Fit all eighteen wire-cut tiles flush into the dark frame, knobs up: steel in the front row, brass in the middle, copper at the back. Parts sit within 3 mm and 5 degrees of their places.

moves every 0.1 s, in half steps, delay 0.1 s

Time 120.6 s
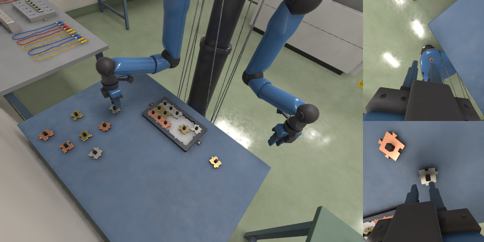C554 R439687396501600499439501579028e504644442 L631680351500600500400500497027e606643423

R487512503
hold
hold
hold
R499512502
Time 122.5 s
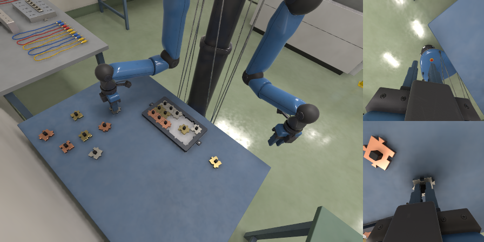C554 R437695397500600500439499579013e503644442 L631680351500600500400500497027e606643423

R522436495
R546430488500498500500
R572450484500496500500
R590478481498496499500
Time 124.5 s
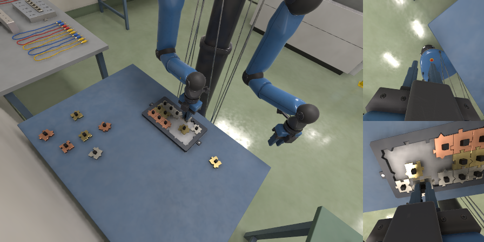C554 R530681381499600500425499567013e497643452 L631680351500600500400500497027e606644423

R523536498
R507530498
R500516500
hold
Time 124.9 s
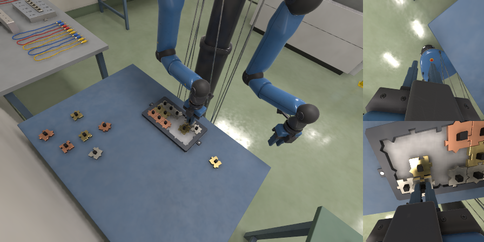C554 R534688380499600500425499566013e497643449 L631680351500600500400500497027e606643423

hold
hold
R500502500
R500506500501500498500
R500510500
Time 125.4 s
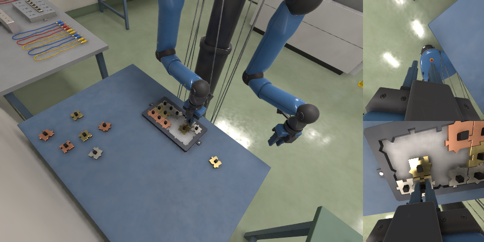C554 R534689380499600500425499566013e497643450 L631680351500600500400500497027e606643423

R500512500
R502512501
R502512501
hold
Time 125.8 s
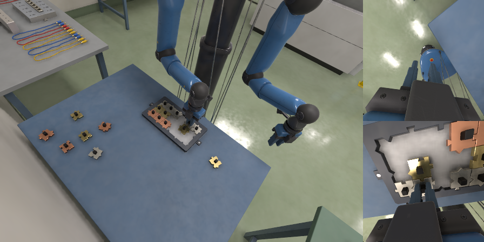C554 R534692380500600501425499566013e497643450 L631680351500600500400500497027e606644423

R500500500
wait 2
R500502500500498500515
hold
R500502500500500500500
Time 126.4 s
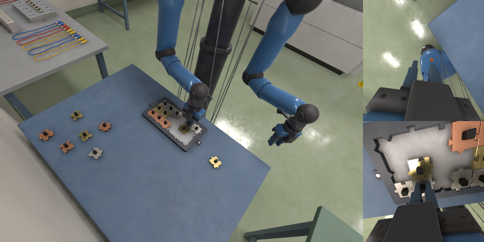C554 R534693380500600501425500566013e497643450 L631680351500600500400500497027e606643423

hold
hold
hold
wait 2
R496476499
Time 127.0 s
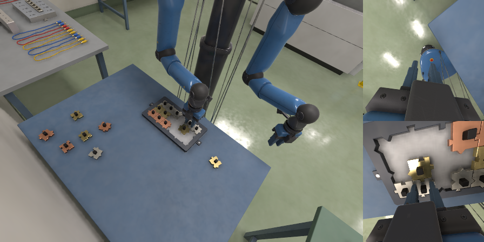C554 R534693380500600501425500566028e497643450 L631680351500600500400500497027e606644423

R484456495
R454462481500498500500
R424476467500496500500
R409488460500494500500
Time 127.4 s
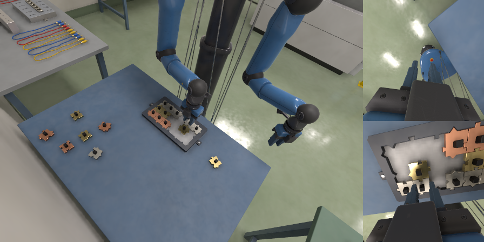C554 R531687379500600500425500566028e498643450 L631680351500600500400500497027e606643423

R405496459500492500500
R403500460500490503500
R402500459500490503500
R402500459499490502500
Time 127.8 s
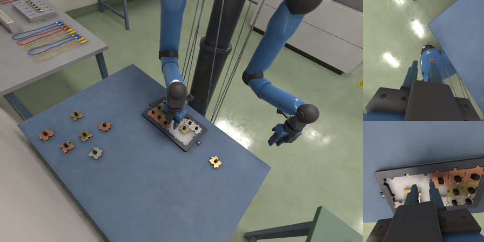C554 R509685369501600501421500561028e501643447 L631680351500600500400500497027e606644423

R402500459499490502500
R402500459499488502500
R402500459500488503500
R402500459500490503500
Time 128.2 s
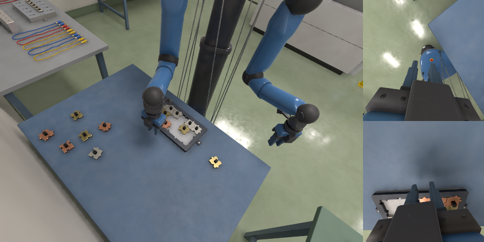C554 R487685360501600500416501554028e501644437 L631680351500600500400500497027e606643423

R403500457499490502500
R403500457499488502500
R402500459499488502500
R402500459500490500500
